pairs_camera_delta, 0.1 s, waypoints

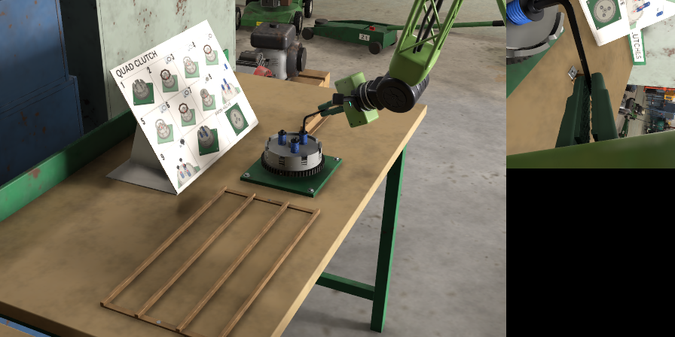R 159 -136 1627, -64 16 75, -36 -93 -11, 5. Base. Camera 765, 1 -88 -47

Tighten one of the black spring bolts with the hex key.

position x=+1 y=-4 z=-2 rotation rx=+0.5 ry=-0.2 rz=+0.1 grip=-5 | base forward=+0 left=+0 turn_left=+0.0
